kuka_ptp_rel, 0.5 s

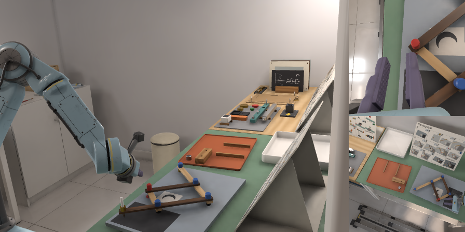R joints -77 30 -50 126 74 76 23, 351 384 115, -9 77 -63, 99 12 0, 22. Torso joints 417. Base. Camera 888 -374 559, -45 85 -28, 89 45 -7

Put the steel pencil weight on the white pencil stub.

PTP_REL {A1 -16.36, A2 7.83, A3 -4.94, A4 -5.94, A5 25.34, A6 -17.62, A7 21.93}
GRIP(26.3)
